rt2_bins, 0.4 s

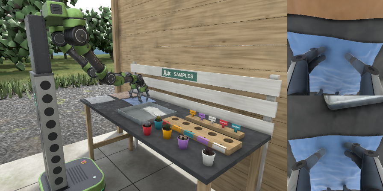R 708 -93 829, 0 0 -100, -100 3 0, 45, tips 0 -32 145, 12 31 147, -12 31 147. L 724 85 829, 0 0 -100, 100 -5 0, 46, tips 0 32 145, 12 -31 147, -12 -31 146. Base. Camera -304 -1478 1320, 57 78 -25, 81 -59 -1

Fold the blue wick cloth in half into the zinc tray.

0 128 128 127 128 128 128 162 128 128 128 128 128 128 128 128 128 128 128 127 128 128 128 162 128 128 128 128 128 128 128 128 128 128 128 128
